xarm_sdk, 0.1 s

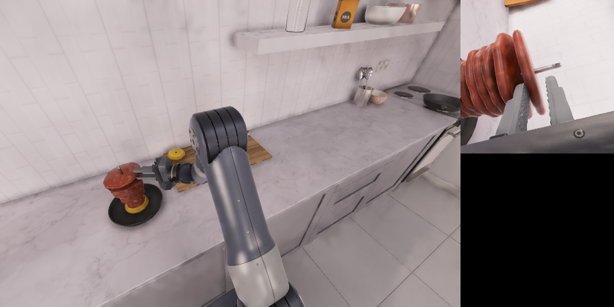R 605 182 206, 51 86 -6, 3 5 100, 23. Base. Camera 18 115 701, 69 -36 -63, -46 -89 0
arm.set_servo_cartesian([605.4, 181.9, 206.5, 93.4, -0.2, 149.3])
arm.set_gripper_position(175)
base.move(0.0, 0.0, 0.0)

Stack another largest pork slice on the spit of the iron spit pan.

arm.set_servo_cartesian([594.5, 161.5, 207.7, 93.5, -0.7, 148.8])
arm.set_gripper_position(230)
base.move(0.0, -0.1, 0.0)
